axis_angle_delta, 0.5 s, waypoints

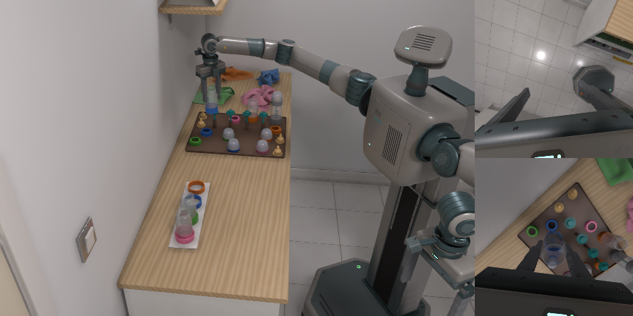R 507 -739 210, 0 -1 -100, -97 -26 0, 57. L 405 546 292, 0 0 -100, 0 -100 0, 128. Base. Camera 1032 979 1111, -29 -77 -57, -94 35 1

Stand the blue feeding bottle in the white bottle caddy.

right position: 9.6 19.6 -2.6; rotation: 1.00 -0.07 0.07 0.7; gripper: 5.3
left position: 0.0 0.0 0.0; rotation: -0.64 -0.77 -0.04 0.1
base: 0.0 0.0 0.0
